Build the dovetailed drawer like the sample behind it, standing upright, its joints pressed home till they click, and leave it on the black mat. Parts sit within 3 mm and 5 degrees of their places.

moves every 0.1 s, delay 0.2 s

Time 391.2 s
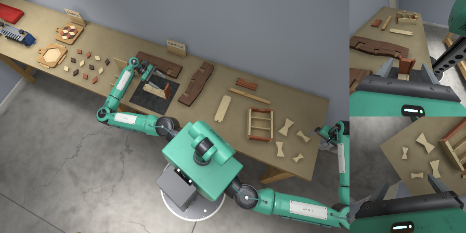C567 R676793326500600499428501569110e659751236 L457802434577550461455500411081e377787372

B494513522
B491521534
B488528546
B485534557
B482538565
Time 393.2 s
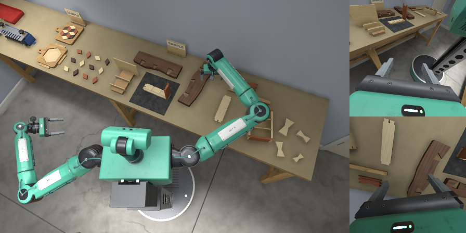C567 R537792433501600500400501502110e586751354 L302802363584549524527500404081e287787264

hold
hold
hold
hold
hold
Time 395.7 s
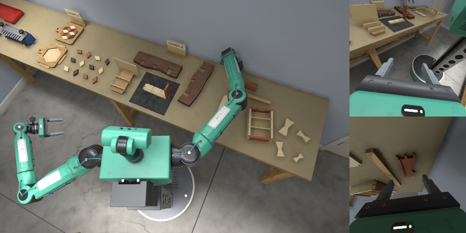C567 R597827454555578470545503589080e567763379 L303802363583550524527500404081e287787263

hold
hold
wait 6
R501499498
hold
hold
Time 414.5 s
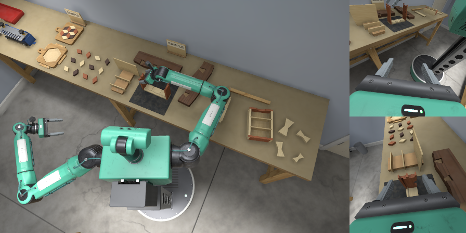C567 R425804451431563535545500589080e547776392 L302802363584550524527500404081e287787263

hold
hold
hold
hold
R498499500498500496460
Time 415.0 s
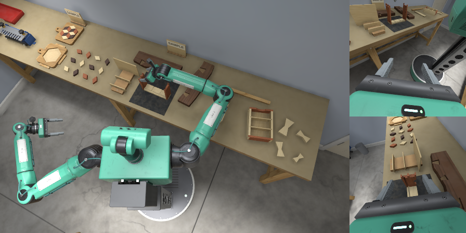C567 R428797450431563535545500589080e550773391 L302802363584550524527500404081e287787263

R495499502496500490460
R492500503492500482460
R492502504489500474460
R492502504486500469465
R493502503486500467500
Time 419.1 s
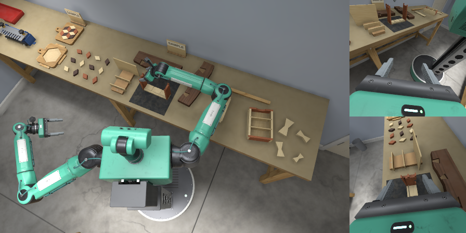C567 R427798450433566534545500589080e547771393 L303802363584550524527500404081e287787263

R490526505
R491524504
R493518502
R496512501
R497507501500500500460
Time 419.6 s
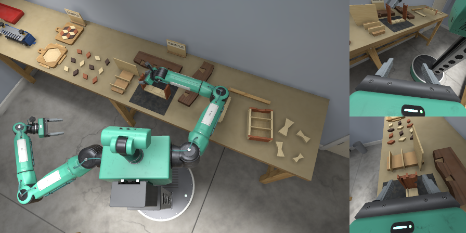C567 R423810452431564535545500589080e545779393 L302802363584550524527500404081e287787263

R499504500500500500460
R500501499500500500460
R501499499500500500460
R501499499500500500490
R501499499500500500490
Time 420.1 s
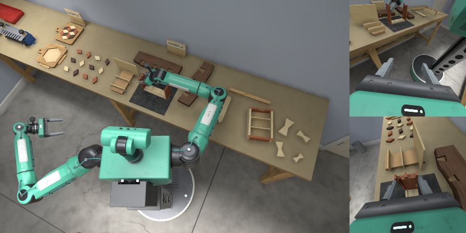C567 R421814453431564535545500589055e543781394 L302802363584550524527500404081e287787263

R501499499500500500490
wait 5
R501497499
R501496499
R501495499
R502496499
hold
R501497499
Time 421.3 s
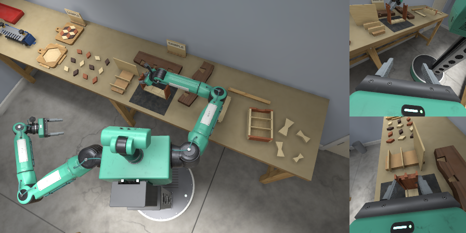C567 R421813453431563535545500589055e543781394 L302802363584550524527500404081e287787263

hold
hold
hold
R501501498
R501503498
R501503498
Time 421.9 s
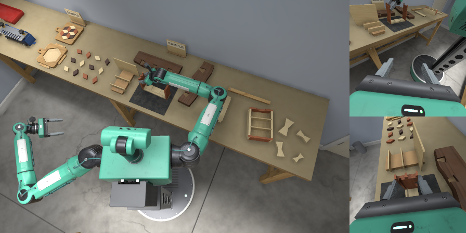C567 R421812453431563535545500589055e543780394 L302802363584550524527500404081e287787263

R502502499500500500525
R502501499
hold
hold
R501498499
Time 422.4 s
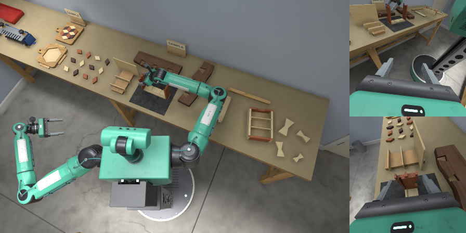C567 R421814453431564535545500589080e543781394 L302802363584550524527500404081e287787263

R504491498
R508482496
R513471493
R515465492e514480496
R514468493
R510476495
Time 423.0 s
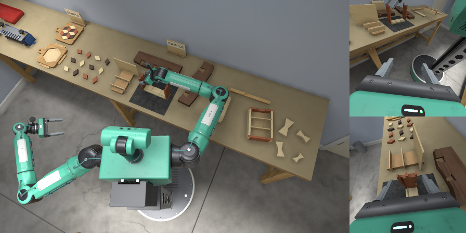C567 R424808452431564535545500589080e546778393 L302802363584550524527500404081e287787263

R506488497
hold
hold
R503491498 L506491505500500500460
R506482496 L513484514500501501460
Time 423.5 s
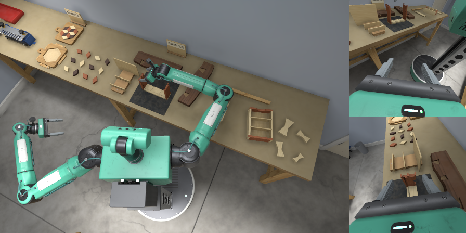C567 R428798450431564535545500589080e549772392 L302802363584550524527500404081e287787263

R515472492500500499500 L524482529501502504470
R524469487499500497500 L533484541502502508500e482487534
R534469482498500495500 L539487548503503511500e480484542
R539476478497500493500 L539490549503504513500e480480547
R543480476496500493500 L539493550503506515500
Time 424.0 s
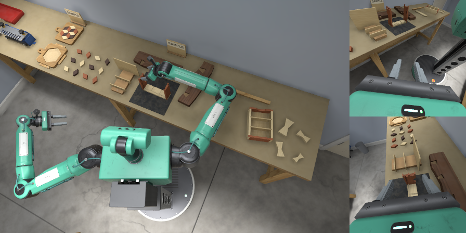C567 R433788447433565535545499589080e554767389 L311796374581554522525503403036e282783271

R545483475496500493500 L539495551503506516500
R547486475496500492500 L540496551503506516500
R548489474496500492500e526486475 L539497551503506516500
R548490474496499492500 L539497551503507516500
R548492474496499492500 L539498551502508516500
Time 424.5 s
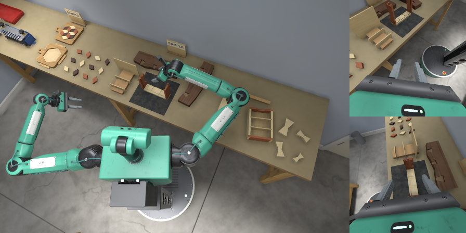C567 R454778434441575530546499589080e568759378 L332793399567572518513513402036e274769300

R548493474496500492500 L539498551501508515500e514465579
R548495474496500492500 L538499551501508515500e521465576
R548495473496500492500 L538499551501508515500e529466576
R548496473496500492500 L538500551501508515500
R548497474496500492500 L538500551500508515500
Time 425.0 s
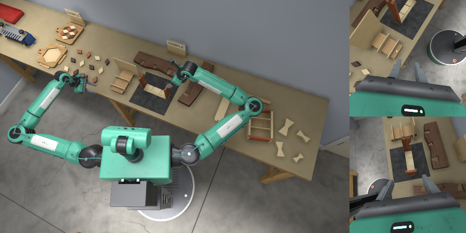C567 R478774420452584525545499589080e581755362 L352793425548587512494517402036e280752338

R548498474496499492500 L537500550500509515500
R548499473496499492500 L537501551499509515500e557479566
R548500474496500492500 L537501551499509514500e563483562
R548500474497500492500 L537502551498509514500e569489558
R547501474497500493500 L536504550498509514500e575496555
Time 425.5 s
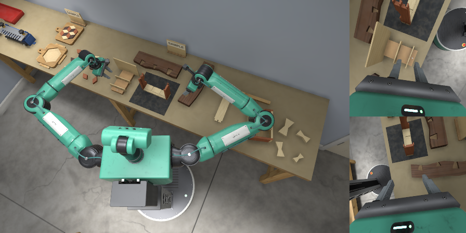C567 R502773406464592518545500589080e591756344 L373794451525597506475513404036e304739373

R544503475497500494500 L536505549498508513500e578502548
R539504478497500495500 L534506547498507511500
R528504484498500496500 L526508536499505507500
R516505489 L516509524
R505502494 L504505512
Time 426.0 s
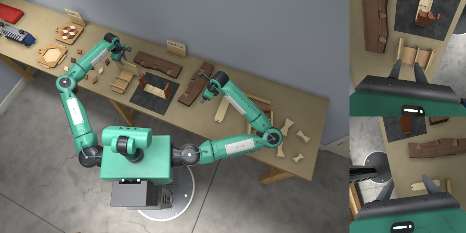C567 R526775393475596513545500589080e598759324 L393796477503600500459501409036e342737397

R500500497 L499501503
L498499499
hold
hold
hold
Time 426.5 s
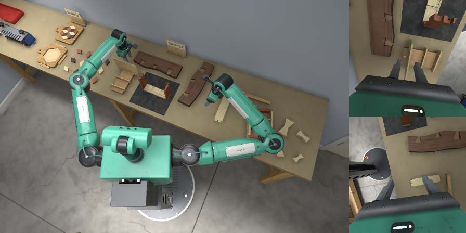C567 R530776390477596512545500589080e598760319 L398799483500600500457500410036e353740401

hold
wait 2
L498499499
R498498499 L496499499
hold
L498499498
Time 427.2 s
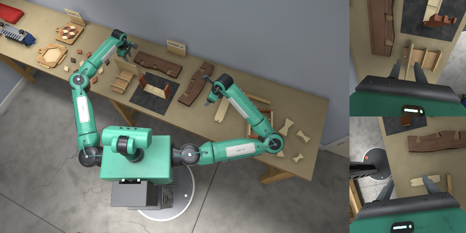C567 R530776390477596512545500589080e598760319 L398799483500600500457500410036e353740401

hold
hold
L497507497
L495515496500499500500
R498499499 L493526496
L494531496499499500500
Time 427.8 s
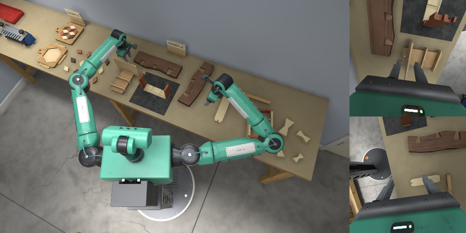C567 R530776390477596512545500589080e598760319 L397800483500600500457500410036e352741401

L496532497
L498526498
L499518499
L499511499
L499504499
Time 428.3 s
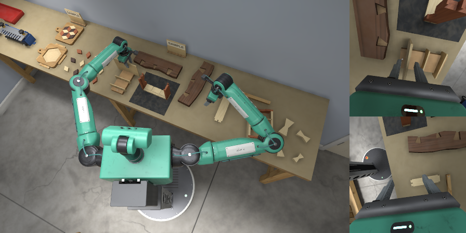C567 R530776390477596512545500589080e598760319 L395814482500600499458499409036e349748402

hold
hold
L499499499500500499464
hold
hold
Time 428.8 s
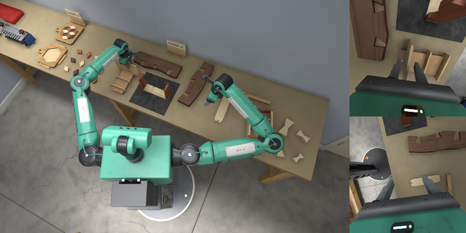C567 R530776390477596512545500589080e598760319 L395818482500600499458499409036e349749402

hold
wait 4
L500499498
hold
hold
hold
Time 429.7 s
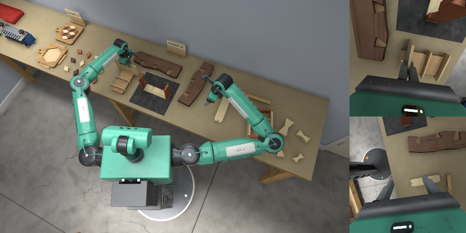C567 R530776390477596512545500589080e598760319 L395818482500600499458500409006e349749402

L499489498
L499478498
L500461498
L501449497e507476496
L505439494e509470495
L509435490
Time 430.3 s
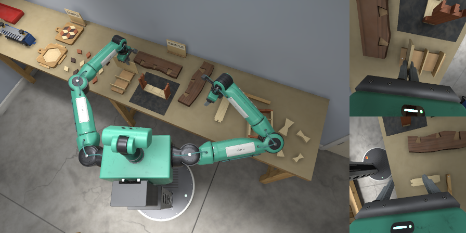C567 R530776390477596512545500589080e598760319 L396807482501600499458500409006e349746401

L516437485500501501500
L521441480
L530446474500501500500
L535452469
L540461464500501500500e512475491
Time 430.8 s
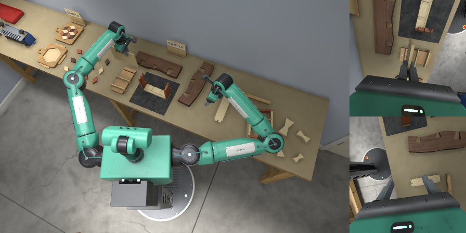C567 R530776390477596512545500589080e598760319 L403776475500600499457499410006e352730398

L543469461500501500500e513477492
L547478459e514481493
L549486458500501499500e515486495
L550497457e517490498
L548506458500501500500e518494500
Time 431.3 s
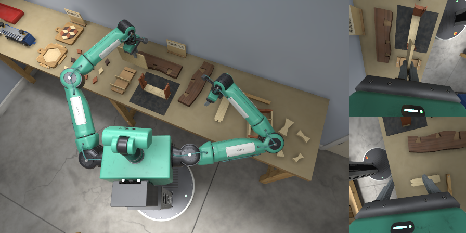C567 R530776390477596512545500589080e598760319 L425759455500600500456500410006e357717393

L544520461e517499503
L538530466500501500500e516504505
L525533478
L512529488
L503518496
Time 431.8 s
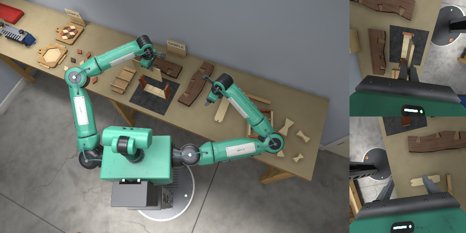C567 R530776390477596512545500589080e598760319 L448768435500600500454500411006e365714392

L499506498
hold
hold
hold
hold
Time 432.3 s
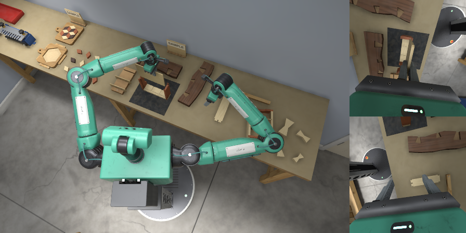C567 R530776390477596512545500589080e598760320 L450774434500600500455500411006e366716394

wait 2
L497502499500499500500
L495506498500497500500
L494509498500497500500
L494509499500498500500
L496508499500500500500
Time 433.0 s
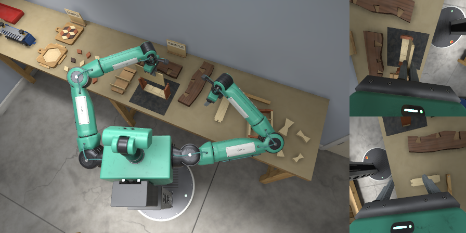C567 R530776390477596512545500589080e598760320 L449776434500600499456499410006e365717394

L498506499500502500500
L499503499500503500500
hold
hold
hold
